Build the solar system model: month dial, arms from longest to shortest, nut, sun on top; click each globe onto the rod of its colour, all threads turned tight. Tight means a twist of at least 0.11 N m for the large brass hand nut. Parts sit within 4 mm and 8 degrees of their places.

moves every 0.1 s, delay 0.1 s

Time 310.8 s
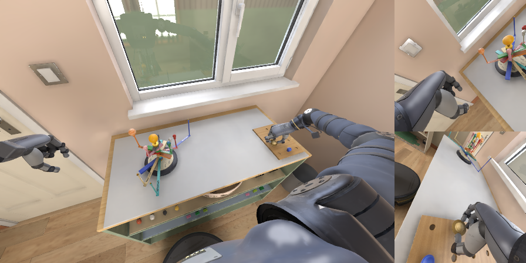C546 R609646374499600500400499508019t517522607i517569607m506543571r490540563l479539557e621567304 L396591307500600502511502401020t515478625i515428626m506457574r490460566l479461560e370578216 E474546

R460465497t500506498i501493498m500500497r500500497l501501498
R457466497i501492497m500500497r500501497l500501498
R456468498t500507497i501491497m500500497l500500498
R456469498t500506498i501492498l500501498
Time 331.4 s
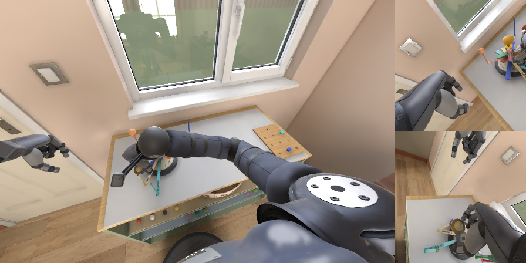C546 R451611313498600501411498546019t516523607i517569608m507544569r490541561l478540555e538604328 L396591307500600502511502401020t515478625i515428626m506457574r490460566l479461560e370578216 E474546

R492501497494500503500
R492501497494500503500
R494502497496500502500
R497503498
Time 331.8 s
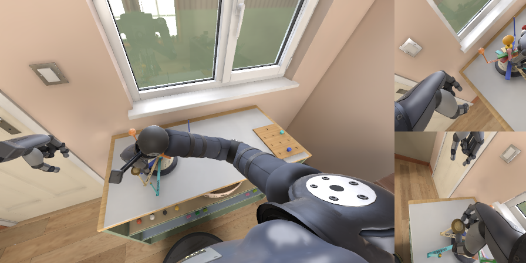C546 R449611311495600495412498547019t515523607i517569608m507544569r490541561l478540555e537606327 L396591307500600502511502401020t515478625i515428626m506457574r490460566l479461560e370578216 E474546

R499504500500500501500
R500505500
R501506499
R500508497
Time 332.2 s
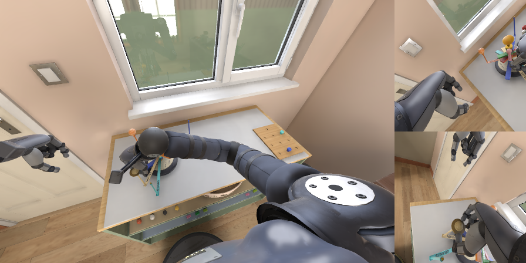C546 R448613311494600493412498547019t515523607i517569608m507544569r490541561l478540555e538607326 L396591307500600502511502401020t515478625i515428626m506457574r490460566l479461560e370578216 E474546

R499508496
R499505497
hold
Rt501503498
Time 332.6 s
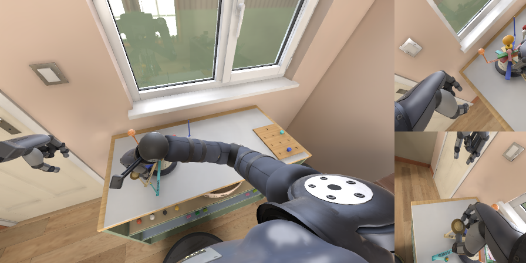C546 R447615309494600493412497547019t515523607i517569608m507544569r490541561l478540555e538608325 L396591307500600502511502401020t515478625i515428626m506457574r490460566l479461560e370578216 E474546

hold
R501500500
R501496503
R501493505t500502500i501496499
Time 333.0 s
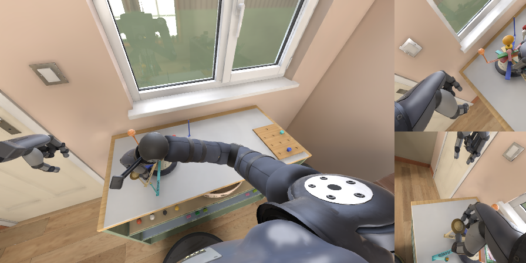C546 R447615309494600493412497547019t516523607i517569608m507544569r490541561l478540555e538608325 L396591307500600502511502401020t515478625i515428626m506457574r490460566l479461560e370578216 E474546

R501494504t500501500i500499500
Rt500499500i500501500
Rt499497500i499503500
R500500500t499496500
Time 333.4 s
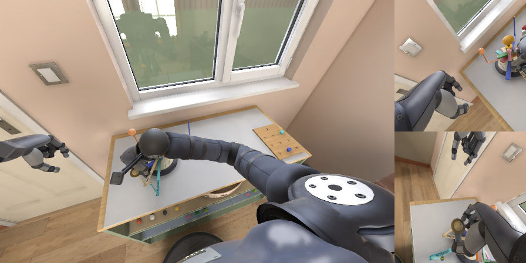C546 R448613311494600493412498547019t516523607i517570608m507544569r490541561l478540555e538607326 L396591307500600502511502401020t515478625i515428626m506457574r490460566l479461560e370578216 E474546

Rt500498500i500503500
R500499500
R500495500
R500491500t501505500m500500506r500499505l500499505
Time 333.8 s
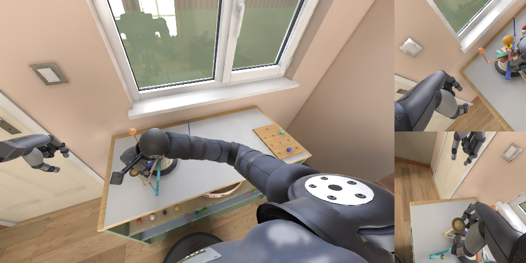C546 R448613311494600493412498547024t516520607i517572608m507544569r490541561l478540555e538607326 L396591307500600502511502401020t515478625i515428626m506457574r490460566l479461560e370578216 E474546

R500491500t501506500
R500493500
hold
hold
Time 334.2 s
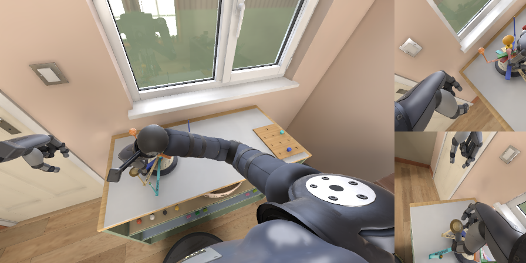C546 R448610311494600493412498547018t517525607i517573608m507544574r491540566l478539560e536605327 L396591307500600502511502401020t515478625i515428626m506457574r490460566l479461560e370578216 E474546

Rt500501500
Rt500498499i500498499
Rt500500499i500495499m500500498r500501499l501500498
Rt500502500i500495500m499500500r499500500l501500500
Ri500496501
Ri500496501m500500501r500500501
